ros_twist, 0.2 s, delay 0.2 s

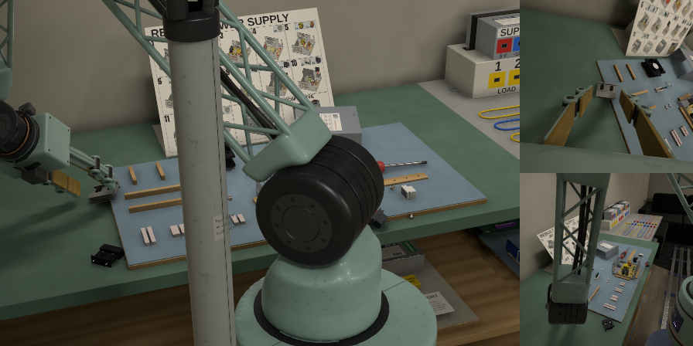R 668 78 61, 33 -62 -71, -69 -68 27, 69. Base. Camera -717 609 816, 73 -50 -46, -58 -82 -3

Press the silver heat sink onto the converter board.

twist: {linear: {x: 0.003, y: -0.005, z: -0.003}, angular: {x: 0.21, y: 0.21, z: -0.07}}
gripper: {position: 0.069}
cmd_vel: {linear: {x: 0.000, y: 0.000}, angular: {z: 0.00}}
